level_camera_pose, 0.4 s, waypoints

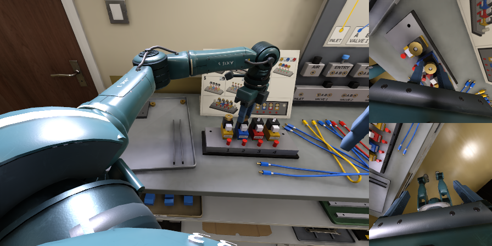R 264 151 101, 0 100 0, 70 0 -72, 110. L 213 339 440, 0 100 0, 76 0 65, 33. Base. Head 46 40. Camera 1357, 0 64 77, 100 0 0
R566538275500600500570500428110 L553585360500600500576500565033 B500500500 E500500

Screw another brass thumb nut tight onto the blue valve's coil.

L553585360500600500494500600033 E499500
